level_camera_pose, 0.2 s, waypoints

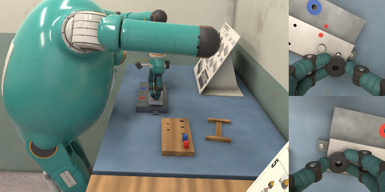R 52 462 1298, -1 100 1, -22 -1 98, 19, tips 0 -18 145, 12 18 146, -12 19 146. L 66 443 1566, 0 100 0, -34 0 94, 20, tips 0 19 145, 12 -17 146, -12 -19 147. Base. Camera 533, 1 34 94, 100 -2 0
R513616574499600501478499598019t500500500i500500500m500500500 L516611642500600500466500594020t500500500i500500500m500500500 B500500500

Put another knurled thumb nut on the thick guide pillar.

R513615574499600501478499598004t500513495i500490497m500490497 L515613642500600500467500594004t500488495i500509497m500513496
